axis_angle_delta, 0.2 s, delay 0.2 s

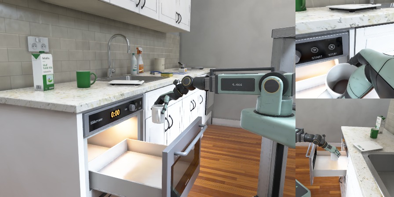R 421 -442 278, 56 13 -82, 22 -98 0, 78, tips 14 3 126, 21 102 126, 4 92 126, -12 99 121. Camera 930 775 579, -34 -93 -17, -94 34 0

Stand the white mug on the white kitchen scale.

position: -3.7 -3.1 10.0; rotation: -0.04 0.02 1.00 2.8; gripper: 6.4; thumb: 0.5 4.0 -0.3; index: -0.1 -2.8 0.4; middle: 0.0 -0.4 0.0; ring: 0.0 0.0 0.0
